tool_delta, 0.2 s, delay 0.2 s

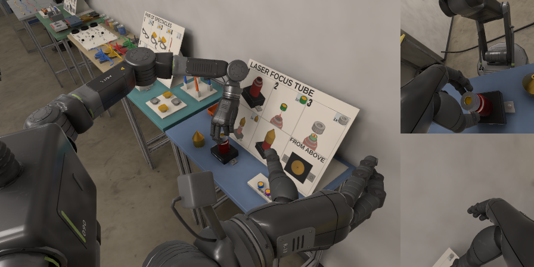R 111 285 242, 36 18 92, 93 -6 -35, 96, tips 15 -12 123, 21 106 124, 4 106 125, -13 107 122, -28 104 102. L -16 658 719, 0 100 1, 52 -1 85, 38, tips 15 -21 125, 24 -73 125, 7 -73 126, -10 -42 58, -22 -41 52. Base. Camera 756, -10 66 74, 99 14 0

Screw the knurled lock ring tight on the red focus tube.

R500499500t500500500 L502501500501500395501t500501500i500499500m500500499r500502507l502502506 B500500500
